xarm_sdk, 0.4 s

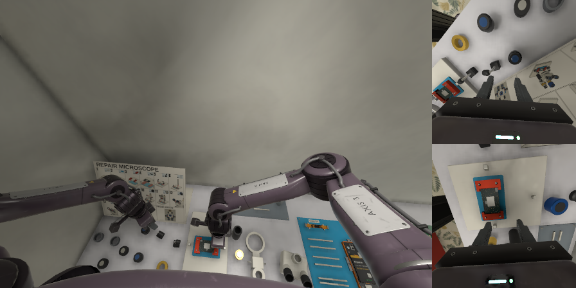R 289 13 92, 1 0 -100, 100 0 1, 55. L 317 308 96, -4 -12 -99, 66 74 -12, 46. Base. Head 5 48. Camera 134 12 837, 67 6 -74, 9 -100 0
right.set_servo_cartesian([288.9, 13.4, 91.8, 179.7, -0.2, 89.9])
right.set_gripper_position(427)
left.set_servo_cartesian([316.5, 308.0, 96.1, -173.2, 2.9, 138.6])
left.set_gripper_position(354)
base.move(0.0, 0.0, 0.0)
head.move(5.0, 47.6)

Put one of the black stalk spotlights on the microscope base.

right.set_servo_cartesian([346.1, -75.5, 133.9, 179.8, -0.2, 89.9])
left.set_servo_cartesian([303.2, 295.4, 98.2, -172.2, 11.2, 106.1])
base.move(0.0, -0.1, 0.0)
